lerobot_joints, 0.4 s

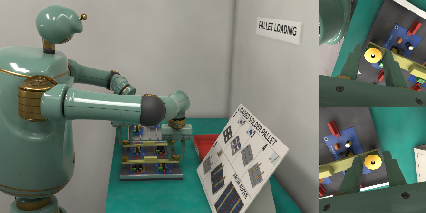R joints 96 13 -98 80 -121 96 138, 533 -32 55, 0 0 -100, 99 -17 0, 34. L joints 79 43 -84 132 111 -116 -136, 356 146 56, 0 0 -100, 99 12 0, 34. Torso joints 265. Base. Camera 262 -1253 611, 16 95 -28, 99 -16 1
{"right_j1.pos": 96.3, "right_j2.pos": 12.8, "right_j3.pos": -98.4, "right_j4.pos": 79.7, "right_j5.pos": -121.5, "right_j6.pos": 95.6, "right_j7.pos": 138.4, "right_grip.pos": 31, "left_j1.pos": 78.5, "left_j2.pos": 42.7, "left_j3.pos": -83.8, "left_j4.pos": 132.2, "left_j5.pos": 110.6, "left_j6.pos": -115.7, "left_j7.pos": -136.4, "left_grip.pos": 31, "t1.pos": 265.0, "forward.pos": 0.0, "left.pos": 0.0, "turn_left.pos": 0.0}

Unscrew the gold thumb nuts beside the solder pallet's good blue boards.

{"right_j1.pos": 96.2, "right_j2.pos": 12.7, "right_j3.pos": -98.4, "right_j4.pos": 79.3, "right_j5.pos": -121.5, "right_j6.pos": 95.5, "right_j7.pos": 138.6, "right_grip.pos": 31, "left_j1.pos": 77.9, "left_j2.pos": 42.7, "left_j3.pos": -83.3, "left_j4.pos": 132.1, "left_j5.pos": 110.5, "left_j6.pos": -116.0, "left_j7.pos": -136.8, "left_grip.pos": 31, "t1.pos": 265.7, "forward.pos": 0.0, "left.pos": -0.2, "turn_left.pos": 0.0}
